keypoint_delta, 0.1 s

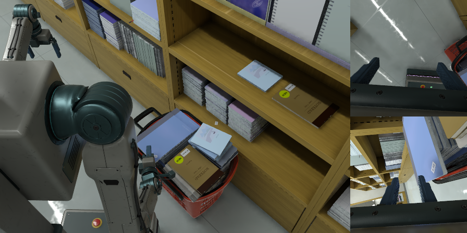R -195 1212 769, -10 28 96, 2 96 -28, 36. L -630 927 1108, 0 100 0, 100 0 -5, 110. Camera 1373, -5 78 62, 100 7 0

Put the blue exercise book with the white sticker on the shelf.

R500526466500489500500482508 L500500500500500501500500501
